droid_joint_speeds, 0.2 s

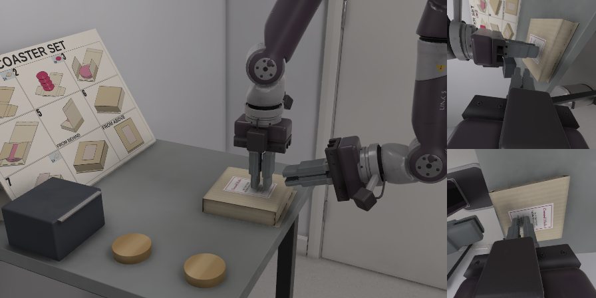R joints -19 63 9 81 2 26 -73, 489 -38 900, -1 1 -100, 100 0 -1, 12. L joints -52 41 75 69 51 -75 -86, 424 -3 941, 95 0 -31, -31 -1 -95, 7. Torso joints 842. Base. Camera 263 752 1340, 33 -85 -42, -93 -36 0

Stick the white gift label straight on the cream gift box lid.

[0.00, 0.09, 0.01, -0.06, 0.00, -0.04, -0.01, 0.87, -0.01, 0.00, 0.00, 0.00, 0.02, -0.01, 0.00, 0.91, 0.000, 0.000, 0.000, 0.00]
